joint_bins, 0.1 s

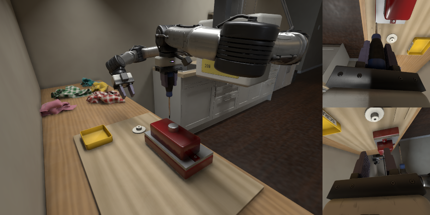R joints 70 66 -78 114 112 -59 -52, 456 -229 175, 0 67 -74, -100 0 0, 34. L joints 93 13 -84 118 96 -95 5, 358 -32 255, 0 0 -100, 99 -16 0, 29. Torso joints 377. Base. Camera 750 484 427, -52 -76 -40, -82 57 -3

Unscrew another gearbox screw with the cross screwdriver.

128 128 128 128 128 128 128 92 126 133 130 132 127 126 86 1 128 128 128 128
